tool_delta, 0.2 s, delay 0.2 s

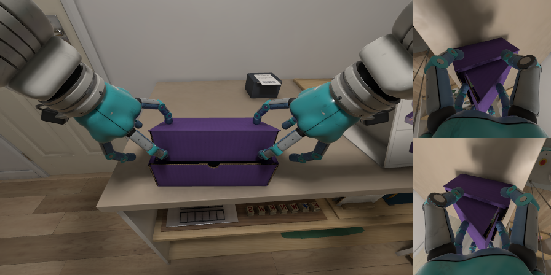R 137 194 218, -28 87 40, -68 11 -73, 84, tips 0 -49 123, 49 0 123, 0 49 123, -49 0 124. L -113 194 219, 26 88 40, -68 -13 72, 84, tips 0 49 123, 49 0 123, 0 -48 124, -50 0 123. Base. Head 0 41. Camera 305, 0 66 75, 100 0 0

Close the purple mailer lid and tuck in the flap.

R505504502502498499501t500500500i500500500m500500500r502500499 L505495503498498501497t500500500i500500500m500502499r501500500 B500500500
